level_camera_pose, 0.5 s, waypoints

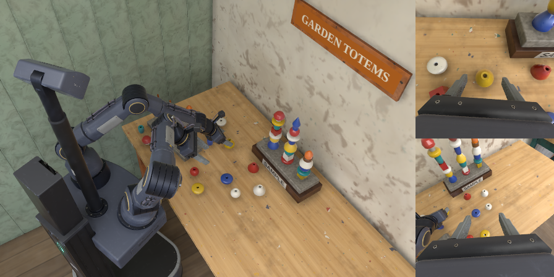R -11 1152 897, 64 77 2, 2 0 -100, 64. L 84 1368 1164, 57 78 27, 43 0 -90, 79. Base. Camera 1428, 0 76 65, 100 0 0
R497788474564577502502500400064 L521842541557578527543500410079 B500500500

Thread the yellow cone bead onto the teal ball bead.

L524850543
